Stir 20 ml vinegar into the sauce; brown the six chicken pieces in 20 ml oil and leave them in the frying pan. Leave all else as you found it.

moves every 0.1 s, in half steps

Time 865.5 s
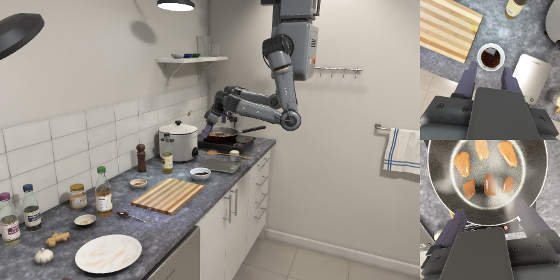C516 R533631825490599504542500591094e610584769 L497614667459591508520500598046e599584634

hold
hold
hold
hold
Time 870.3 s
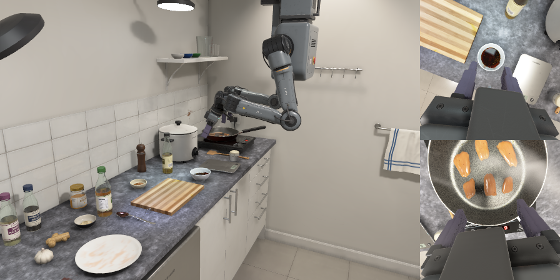C516 R533631825490599504542500591094e610584769 L497614667459591508520500598046e599584634

hold
hold
hold
hold
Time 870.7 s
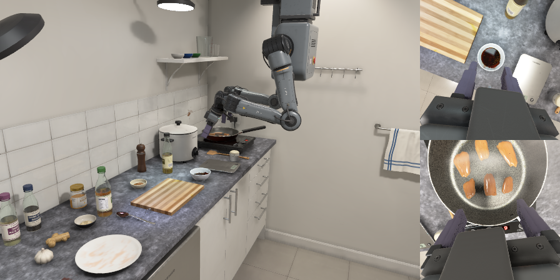C516 R533631825490599504542500591094e610584769 L497614667459591508520500598046e599584634

hold
hold
hold
hold
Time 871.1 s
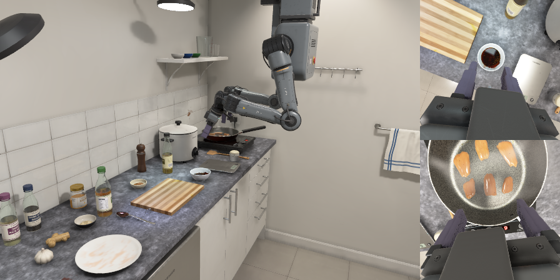C516 R533631825490599504542500591094e610584769 L497614667459591508520500598046e599584634

hold
hold
hold
hold
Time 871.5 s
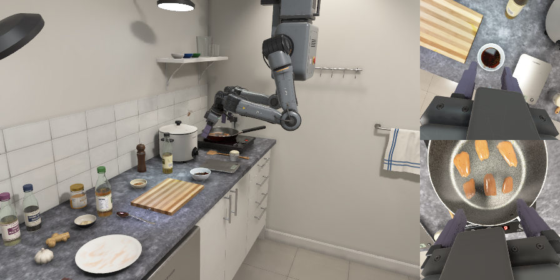C516 R533631825490599504542500591094e610584769 L497614667459591508520500598046e599584634

hold
hold
hold
hold
